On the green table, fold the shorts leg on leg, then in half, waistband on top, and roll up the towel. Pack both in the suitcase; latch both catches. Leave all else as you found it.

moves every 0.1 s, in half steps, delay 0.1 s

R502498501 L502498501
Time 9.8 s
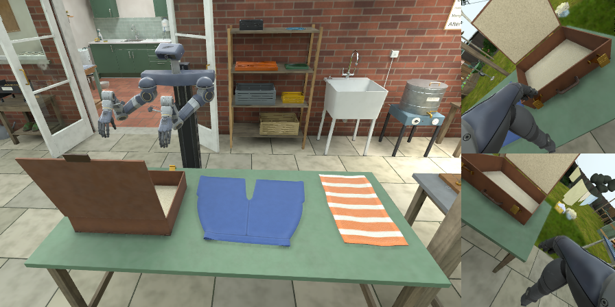C531 R299682626500600500494500400096t515488623i521606624m504606625r487607622l472604602e285683708 L398679583500600500506500600096t515512623i521394624m504394625r487393622l472396602e399682662

B501502500
B503507500
B505514500
B508521500
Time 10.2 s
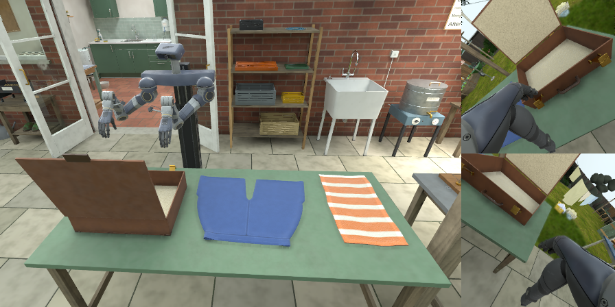C531 R300682625501600500494500400096t515488623i521606624m504606625r487607622l472604602e287683707 L400678582501600500506500600096t515512623i521394624m504394625r487393622l472396602e401682661

B510528500
B513535500
B515541500
B517546500
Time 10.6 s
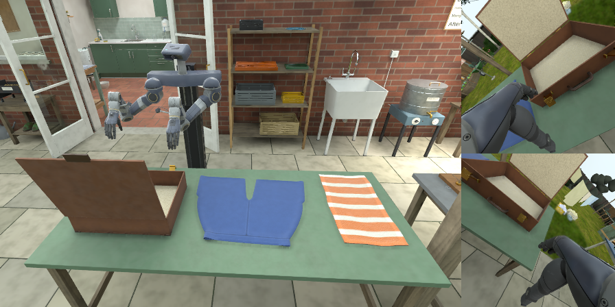C531 R314682619500600500494500400096t515488623i521606624m504606625r487607622l472604602e298682702 L414678576500600500506500600096t515512623i521394624m504394625r487393622l472396602e412682656

B518550500
B520554500
B521558500
B522561500
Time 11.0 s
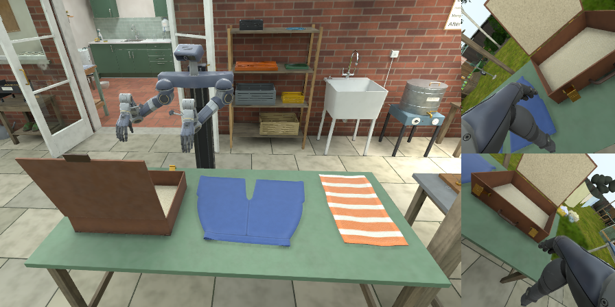C531 R337682610500600500494500400096t515488623i521606624m504606625r487607622l472604602e320682692 L436678567500600500506500600096t515512623i521394624m504394625r487393622l472396602e434682647

B523563500
B524564500
B524565500
B524565500
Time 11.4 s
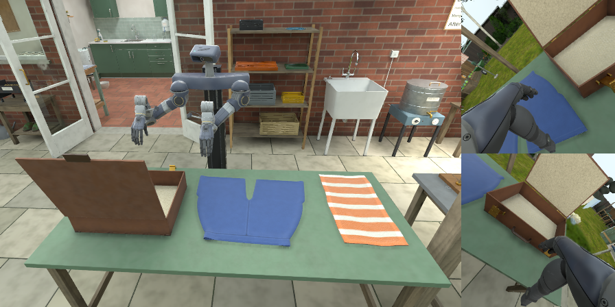C531 R365682597500600500494500400096t515488623i521606624m504606625r487607622l472604602e348682681 L464678554500600500506500600096t515512623i521394624m504394625r487393622l472396602e462682635

B524564500
B523562500
B522560500
B521557500
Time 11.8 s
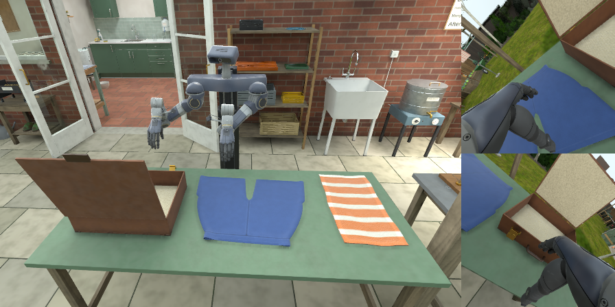C531 R393682585500600500494500400096t515488623i521606624m504606625r487607622l472604602e376683668 L492679542500600500506500600096t515512623i521394624m504394625r487393622l472396602e490682622

B520553500
B518549500
B516544500
B514538500
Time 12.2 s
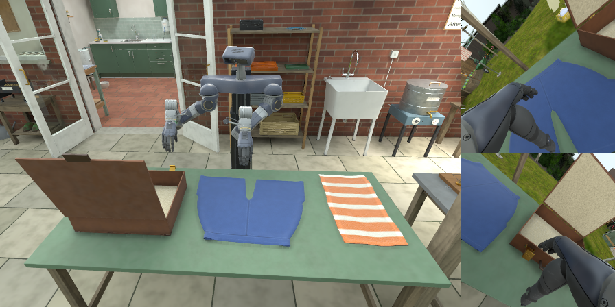C531 R415682575500600500494500400096t515488623i521606624m504606625r487607622l472604602e399683658 L515679532500600500506500600096t515512623i521394624m504394625r487393622l472396602e513682612

B512532500
B510526500
B507520500
B504513500
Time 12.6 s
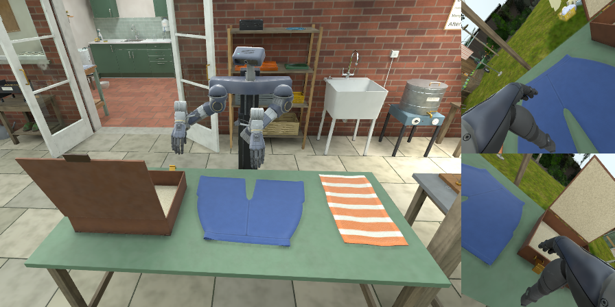C531 R429682569500600500494500400096t515488623i521606624m504606625r487607622l472604602e414683652 L528678526500600500506500600096t515512623i521394624m504394625r487393622l472396602e528682606

hold
L499498504
hold
hold
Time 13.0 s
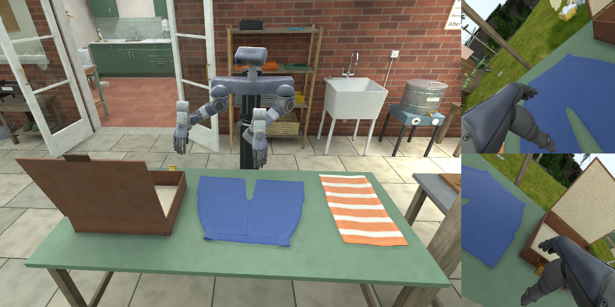C531 R431682569500600500494500400096t515488623i521606624m504606625r487607622l472604602e417683650 L530678526500600500506500600096t515512623i521394624m504394625r487393622l472396602e531682605

hold
hold
hold
hold
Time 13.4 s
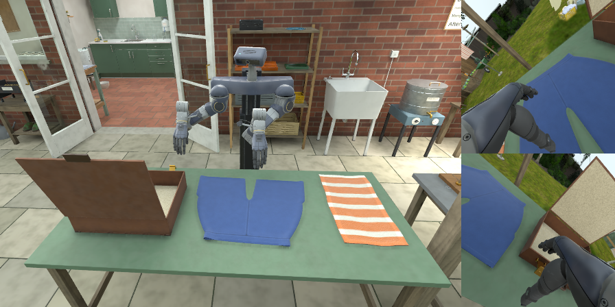C531 R431682569500600500494500400096t515488623i521606624m504606625r487607622l472604602e417682650 L530679526500600500506500600096t515512623i521394624m504394625r487393622l472396602e531682604

hold
B501499502
B504493510
B510484523
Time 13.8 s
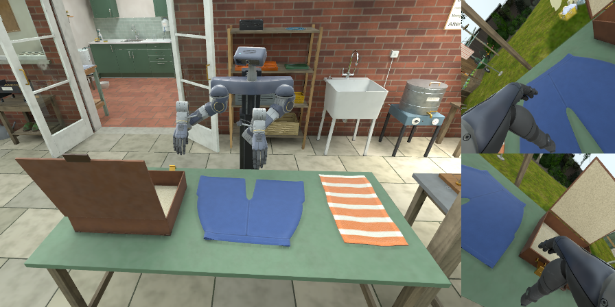C531 R431682568500600500495500400096t515488623i521606624m504606625r487607622l472604602e417683650 L530678526500600500505500600096t515512623i521394624m504394625r487393622l472396602e531682604

B516475537
B521468548
B526462557
B530457565
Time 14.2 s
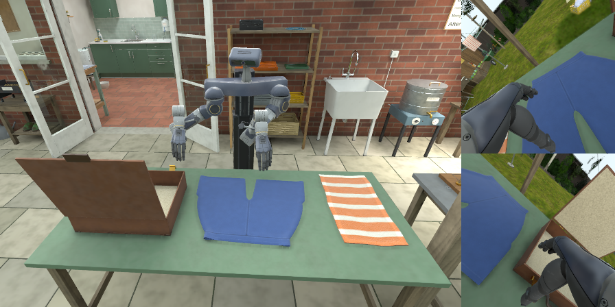C531 R431682548500600500507500400096t515488623i521606624m504606625r487607622l472604602e408683632 L535678519500600500493500600096t515512623i521394624m504394625r487393622l472396602e527682598

B532454570
L504500501 B532453572
B532453571
B531455569
